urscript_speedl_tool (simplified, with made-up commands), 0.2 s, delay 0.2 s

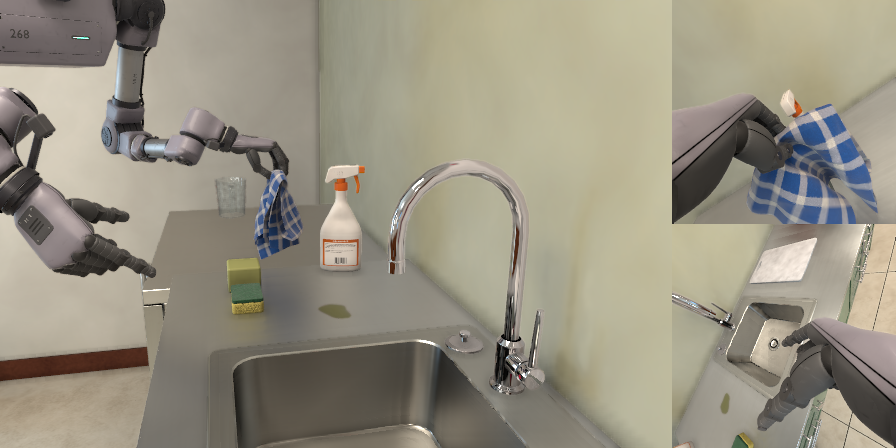R -279 211 696, 55 46 69, 46 53 -72, 71, tips 15 -12 123, 26 103 125, 5 43 74, -11 40 66, -27 38 60. L -145 221 1304, 43 90 9, -88 44 -18, 0, tips 17 -44 121, 22 -59 126, 5 -58 126, -11 -52 122, -29 -52 109. Base. Camera 458, 0 25 97, 100 0 0

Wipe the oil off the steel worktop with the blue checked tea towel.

right: speedl(in_tool([0.000, 0.002, -0.001, 0.00, 0.00, 0.00]), a=5)
right: rq_move(69)
right: set_thumb([0.000, 0.000, 0.000])
right: set_index([0.000, 0.000, 0.000])
right: set_middle([0.000, 0.000, 0.000])
right: set_ring([0.000, 0.000, 0.000])
right: set_little([0.000, 0.000, 0.000])
left: speedl(in_tool([0.000, 0.000, 0.000, 0.00, 0.00, 0.00]), a=5)
left: rq_move(255)
left: set_thumb([0.000, 0.000, 0.000])
left: set_index([0.000, 0.000, 0.000])
left: set_middle([0.000, 0.000, 0.000])
left: set_ring([0.000, 0.000, 0.000])
left: set_little([0.000, 0.000, 0.000])
set_base([0.178, -0.158, -0.07])
